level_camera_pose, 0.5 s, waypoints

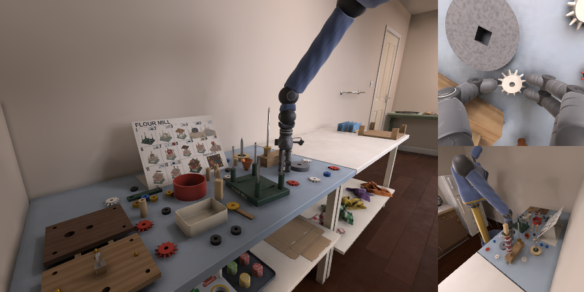R 320 370 939, 0 100 -1, -26 -1 -97, 49, tips 0 -36 159, 15 35 161, -15 35 160. Base. Camera 376, 0 25 97, 100 1 0
R580592485500600499474499403049t500500500i500500500m500500500 B500500500

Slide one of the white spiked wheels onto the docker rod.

R580593485500600499474499403040t500504499i500495499m500495499
